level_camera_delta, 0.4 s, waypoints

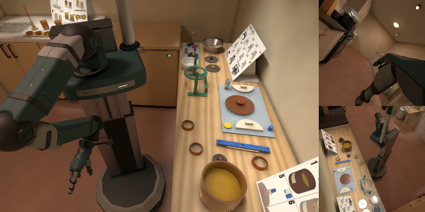R -344 734 325, -11 88 -46, -29 -47 -83, 72, tips 15 -12 123, 16 105 124, 6 44 74. Base. Camera 872, -3 70 71, 100 4 0

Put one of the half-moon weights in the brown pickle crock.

R500500500500500500501t500500500i500500500m500500500 B512501645
